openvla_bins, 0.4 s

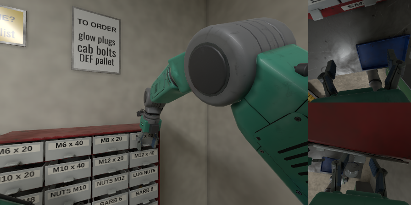R -32 185 572, -16 93 32, 90 0 44, 54. L -279 521 318, 0 100 -2, 90 1 45, 116. Base. Head -26 -1. Camera 1568, 0 -100 2

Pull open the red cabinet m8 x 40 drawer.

127 128 128 127 128 128 26 128 128 128 128 128 128 255 128 128 128 128 128
